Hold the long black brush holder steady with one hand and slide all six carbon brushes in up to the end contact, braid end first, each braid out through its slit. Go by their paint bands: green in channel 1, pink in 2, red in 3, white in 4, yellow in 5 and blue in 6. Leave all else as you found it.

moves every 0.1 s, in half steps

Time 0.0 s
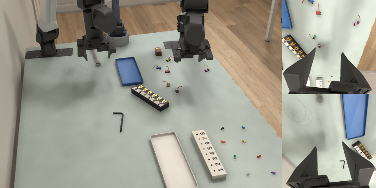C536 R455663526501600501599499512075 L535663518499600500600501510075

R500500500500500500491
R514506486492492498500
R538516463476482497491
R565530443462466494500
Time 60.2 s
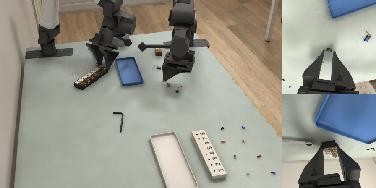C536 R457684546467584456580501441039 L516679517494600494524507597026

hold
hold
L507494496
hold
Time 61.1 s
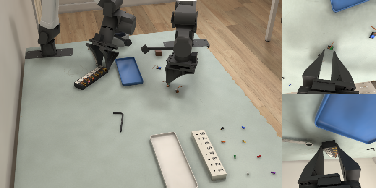C536 R457684546467584456580501441039 L519681516497600492524509597026

L507556507
L508552509505502497500
L508540504
L507530503
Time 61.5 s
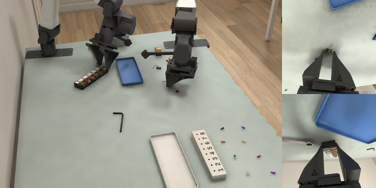C536 R457684546467584456580501441039 L520686517497600493525507597026

hold
L507520503503500498500
hold
hold
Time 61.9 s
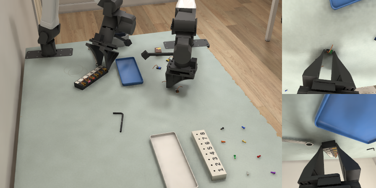C536 R457684546467584456580501441039 L520687517497600493525508597026

L507518503503500498491
L507516503
L507516503503500498491
L507516503503500498492
L507514503503502498500
L505506504504514495500
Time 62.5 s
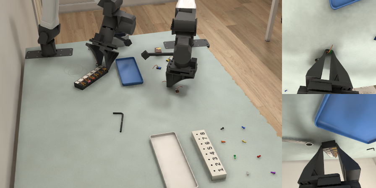C536 R457684546467584456580501441039 L520687517497600493525507597017

L504496507504530495504
L504492509503554493500
L503488508503578493500
L503490505502602492500
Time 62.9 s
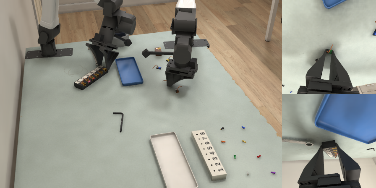C536 R457684546467584456580501441039 L520686518497600494537507593017

L503494505501620490500
L502504506502630489500
L499510506502632489500
L498516501501622490500
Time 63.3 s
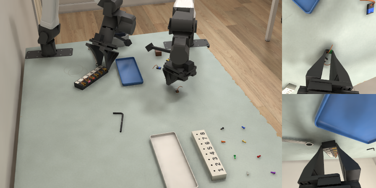C536 R457684546467584456580501441039 L519685517497600493574507567017

L498520494497604492500
L499520491496580493500
L498518489497558495500
hold
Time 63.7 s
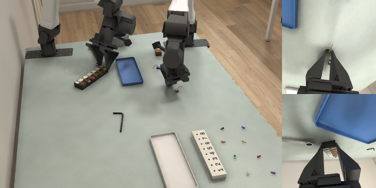C536 R457684546467584456580501441039 L519687518497600494594505534017

L497512485
hold
L497508485496510498500
hold
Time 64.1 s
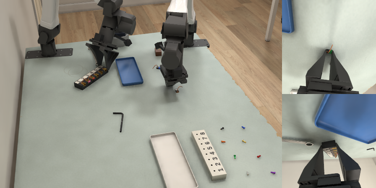C536 R457684546467584456580501441039 L519688517497600494597504526017

hold
L497506488496504498510
L497506488496504498509
hold
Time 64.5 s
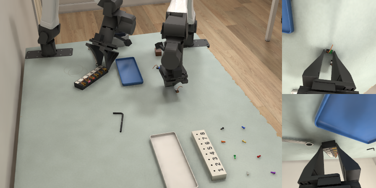C536 R457684546467584456580501441039 L519688517497600493597504525026

hold
L498502489
L499482496497502499500
L502458499499500498500
L500444500497496499500
L498434497497488502500
L497430492496468508500
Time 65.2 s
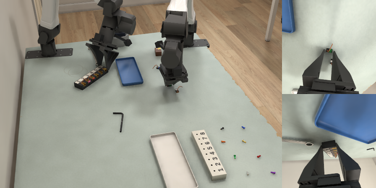C536 R457684546467584456580501441039 L519685517498600494597504525026

L498434487495444515500
L500450486498414518500
L506466487501388523500
L511476488503364527500
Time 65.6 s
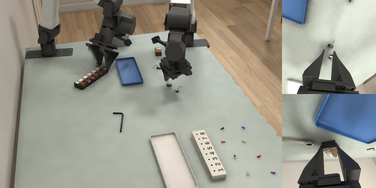C536 R457684546467584456580501441039 L519680516495600492591507542026

L514484496507348529500
L515486497509338532500
L513482491509336532500
L513480487506344532500
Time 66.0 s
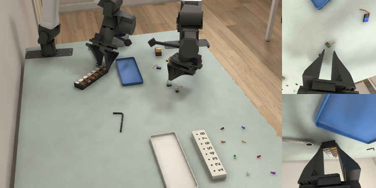C536 R457684546467584456580501441039 L523679518490599493545511589026

L513482487505356530500
L512488490505380526500
L510494493503406522500
L507498493502432518500
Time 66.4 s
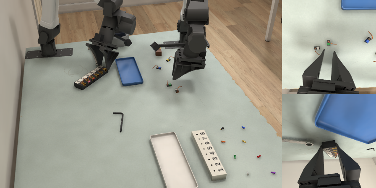C536 R457684546467584456580501441039 L525678518486598490491509599026

L504498492
L501496490
hold
hold
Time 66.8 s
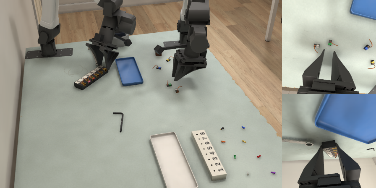C536 R457684546467584456580501441039 L526679518484598490475506597026

hold
L493510497498494504491
L487528499499496503500
L484540501501496502500
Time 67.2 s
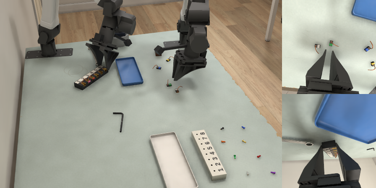C536 R457684546467584456580501441039 L525679518484598489473507596017

L482546502503496501500
L482548502
L485546503504498499500
L491538504
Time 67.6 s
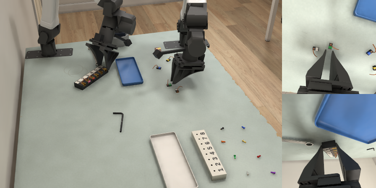C536 R457684546467584456580501441039 L523684518483598489472506596017

L494530502
hold
L497518502
hold
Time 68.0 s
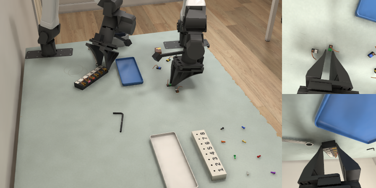C536 R457684546467584456580501441039 L523686518483598489472506596017

hold
L497516507503500498492
hold
L499516506503500498494
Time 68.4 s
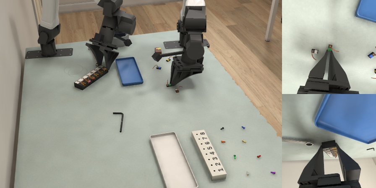C536 R457684546467584456580501441039 L523686518483598489472506596009

hold
L501512504
L501490504502498499496
L501468504
L499452503500498500500
L498440501
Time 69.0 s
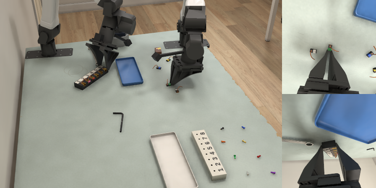C536 R457684546467584456580501441039 L523685519483598491472504596009

L492428491494500502500
L480428487493502504500
L456448491499508506500
L426472496506518508500
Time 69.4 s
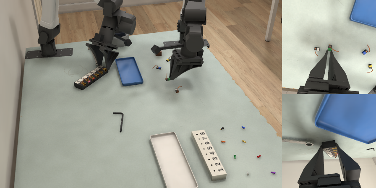C536 R457684546467584456580501441039 L521678517483598488473507596009

L386482498508528512500
L352490497509540513500
L326496495510550512500
L312494495509558513500
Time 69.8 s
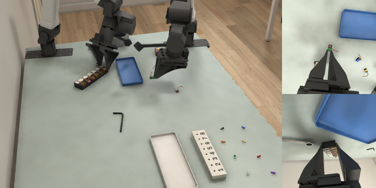C536 R457684546467584456580501441039 L506676516478597492487505599009

L309496494508560512500
L312500495508562512500
L314510501509560511500
L316522504513558508500
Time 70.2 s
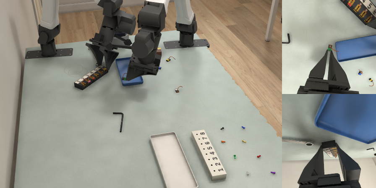C536 R457684546467584456580501441039 L480675513472596498513506599009

L322530507513554508500
L333536512512550507500
L356540518511540505500
L382544525509532503500
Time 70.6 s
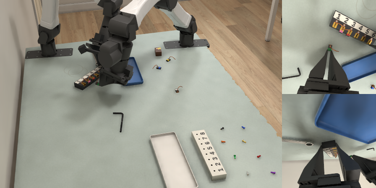C536 R457684546467584456580501441039 L453678510468595505536507593009

L411540525508520502500
L433532522507510503500
L450520519505506504500
L462510515504502507500
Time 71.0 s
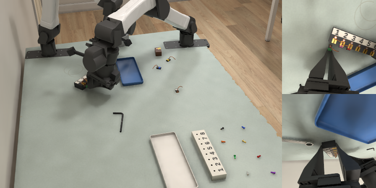C536 R457684546467584456580501441039 L444682513468594508542507590009

L469508515506502506500
L471506514507502507500
L474508512
hold
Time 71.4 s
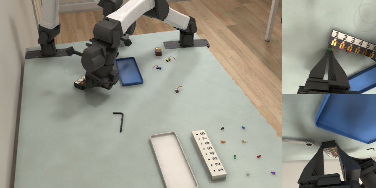C536 R457684546467584456580501441039 L443682514467594509542507590009

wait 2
R502540521514500500500 L498508501505500504500
R499524513508498502500 L516510492504500499500
R500512507504494499500 L526508488504498499500
R502504506502488499500 L529504486504496499500
R499502506501484497500 L526492481499492503500
R499504506501480497500 L521480474495488503500
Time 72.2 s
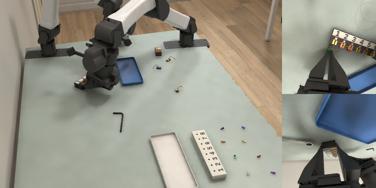C536 R457684545468584456581500442039 L444681512467594508542507591009

R498504508501480497500 L519478478493484504500
R498504508502480499500 L511466481491484504500
R501504509 L509456485487482506500
R499506510502486499500 L510456486489482505500
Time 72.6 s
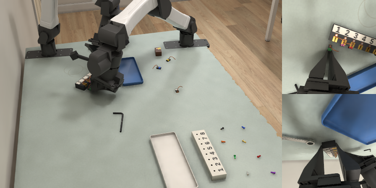C536 R456684546471584454585500447039 L448684511468594509537504593009

R499508513504490499500 L512466490
R499514517506492498500 L513476491494486502500
R499520524512494500500 L509482489494490502500
R498526530516496499500
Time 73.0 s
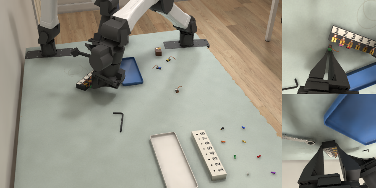C536 R456684546472584453586500450039 L449681512467594506533506594009

R499528532
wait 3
L492468498493502504500
L480464506496506508500
L472470511498506508500
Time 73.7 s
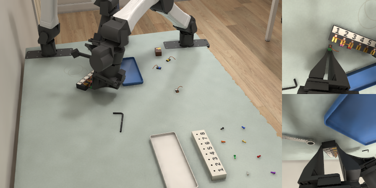C536 R456684546473584453587500450039 L449682512467594506532506595009

L467480515501506509500
L466490513
L465502516506504508500
L469508515504504507500
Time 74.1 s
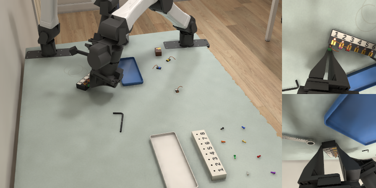C536 R456684546473584453587500450039 L446680514465593506534507594009

hold
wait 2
L504502492501498502500
L522496486500498500500
L528488484
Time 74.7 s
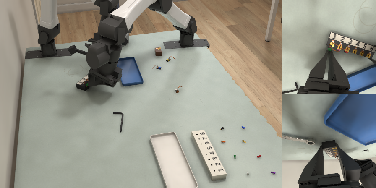C536 R456684546473584453587500450039 L445680514464593507534506594009

L524482486497498499500
L517484489496498501500
L507486496493496500500
L498490504
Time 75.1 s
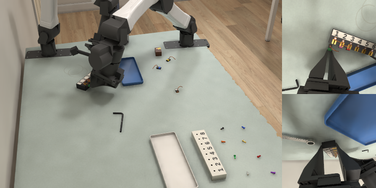C536 R456684546473584453587500450039 L447680512464593506533506594009

L494490506492500498500
hold
hold
hold
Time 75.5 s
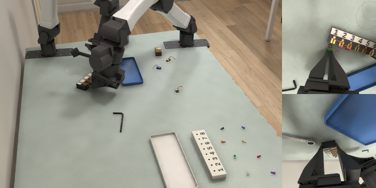C536 R456684546473584453587500450039 L448682513466594506533506594009

hold
L492484496495498503500
L491492494497498502500
L486492497498498504500
L481488500
L477486505500500507500
L473484510499502510500
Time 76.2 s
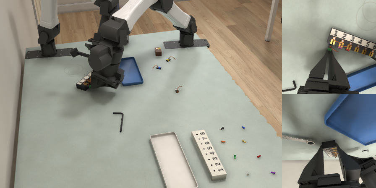C536 R456684546473584453587500450039 L447682514466594506533506594009

L473484510
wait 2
L478478517502504511500
L477474527
L480478535504508509500
L485484543506510508500
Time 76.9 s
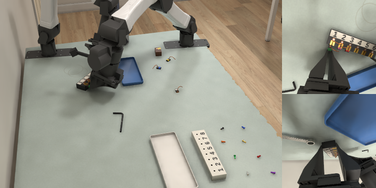C536 R456684546473584453587500450039 L446682514466594506533506594009

L493488550508512504500
L499492556513512501500
L495496547511510498500
L493504540510510493500
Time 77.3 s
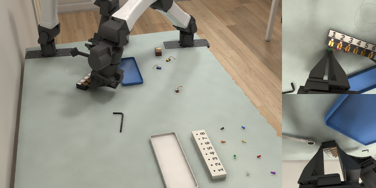C536 R456684546473584453587500450039 L446682516465593507534506594009

L490510533506516487500
L488512525500520481500
L483512521497524478500
L477508520496526479500
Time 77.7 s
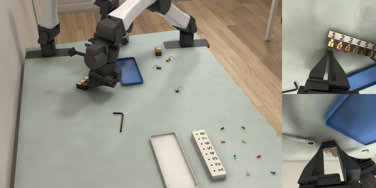C536 R456684546473584453587500450039 L446682516471596506538506592009

L474508519496524483500
L470506520496520491500
L463504520499514498500
L458500516501508504500
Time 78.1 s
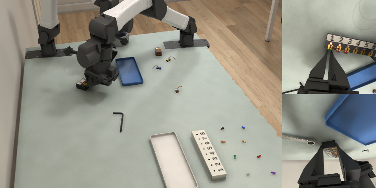C536 R456684546473584453587500450039 L443682516477597505544506589009

L459500515503504508500
L459498515
hold
L461500516
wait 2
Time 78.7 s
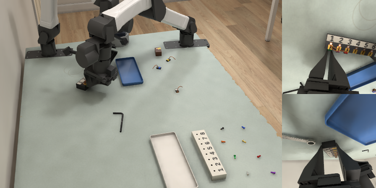C536 R456684546473584453587500450039 L443682516478597505544506589009

L461500516502504511510
L461500516502504511508
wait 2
L481492508500502507500
L508478497501502504500
L523464492499500503500
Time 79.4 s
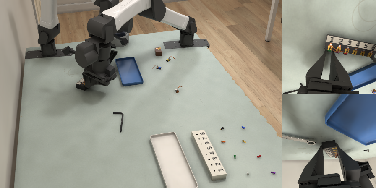C536 R456684546472584453587500450039 L442682516477597505544506589017

L532452486
L535442484498500504500
L534432482
L527426480
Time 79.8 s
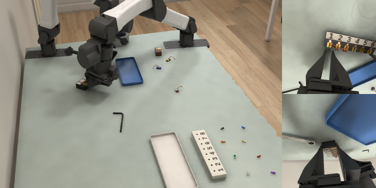C536 R456684546472584453587500450039 L446681515479598506544504590017

L517422479491502508500
L511430483
L507446493494502506500
hold
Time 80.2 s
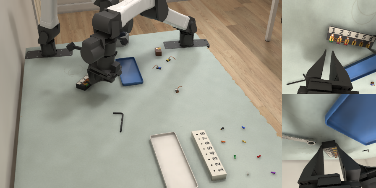C536 R456684546472584453587500450039 L448676512477597504544506590017

hold
hold
R500520519510498501514 L517470482492492506509
R498514511506496501500 L537476469486482504500
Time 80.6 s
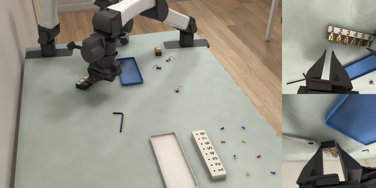C536 R457684546473584453587500450053 L449676513478597505544505590025

R493514512505498504500 L572478464485472503500
R493504507 L607476463483462499500
R496486505 L636478459482454498500
R496466505 L658482460482448495500
